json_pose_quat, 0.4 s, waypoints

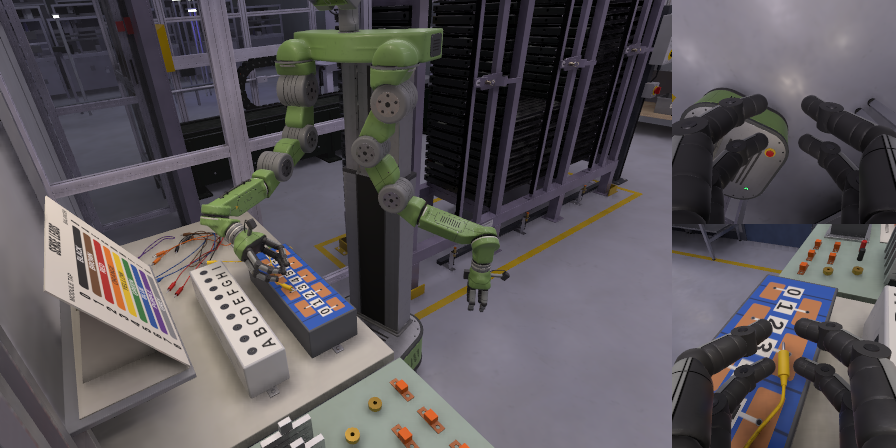R 536 135 968, -9 90 -43, 100 9 0, 17, tips 18 -16 147, 18 16 147, -18 16 146, -18 -16 147. L 11 487 667, 0 0 -100, 89 46 0, 26, tips 18 21 147, 18 -21 147, -18 -21 147, -18 21 147. Base. Camera 1078 839 1586, -65 -58 -49, -64 76 -6
{"right": {"position": [0.536, 0.135, 0.968], "rotation": [0.396, -0.568, -0.625, -0.360], "gripper": 0.017, "thumb": [0.018, -0.016, 0.147], "index": [0.018, 0.016, 0.147], "middle": [-0.018, 0.016, 0.146], "ring": [-0.018, -0.016, 0.147]}, "left": {"position": [0.011, 0.487, 0.667], "rotation": [0.002, -0.517, -0.856, -0.001], "gripper": 0.026, "thumb": [0.018, 0.021, 0.147], "index": [0.018, -0.021, 0.147], "middle": [-0.018, -0.021, 0.147], "ring": [-0.018, 0.021, 0.147]}, "base": [0.000, 0.000, 0.000]}

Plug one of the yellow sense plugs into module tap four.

{"right": {"position": [0.535, 0.135, 0.936], "rotation": [0.399, -0.567, -0.623, -0.362], "index": [0.018, 0.017, 0.147], "middle": [-0.018, 0.016, 0.147]}, "left": {"position": [0.010, 0.487, 0.667]}}
